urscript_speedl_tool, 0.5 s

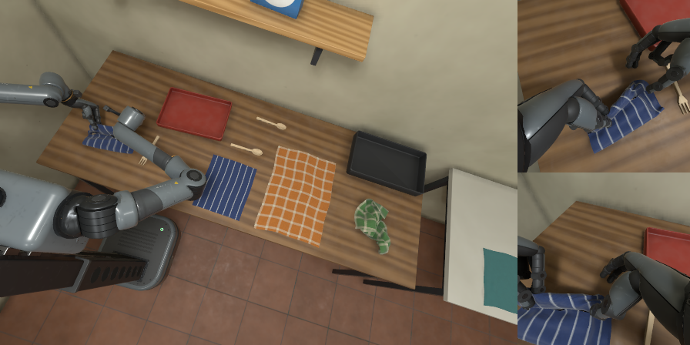R -469 1079 588, -53 83 -15, 25 33 91, 56, tips 16 10 124, 27 83 125, 6 83 125, -13 40 67. L -594 1072 569, 20 71 -68, -22 -64 -73, 0, tips 16 -38 125, 24 -51 125, 6 -48 125, -14 -43 56. Base. Camera 1146, 11 94 33, 99 -11 0

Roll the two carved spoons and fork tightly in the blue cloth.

speedl(in_tool([0.025, 0.017, -0.017, 0.35, -0.08, 0.17]), a=5) # right
rq_move(106) # right
set_thumb([0.000, 0.000, 0.000]) # right
set_index([0.000, 0.000, 0.000]) # right
set_middle([0.000, 0.000, 0.000]) # right
set_ring([0.000, 0.000, 0.000]) # right
speedl(in_tool([0.000, 0.007, -0.006, 0.13, 0.06, 0.06]), a=5) # left
rq_move(255) # left
set_thumb([0.000, 0.000, 0.000]) # left
set_index([0.000, 0.000, 0.000]) # left
set_middle([0.000, 0.000, 0.000]) # left
set_ring([0.000, 0.000, 0.000]) # left
set_base([0.000, 0.000, 0.000])
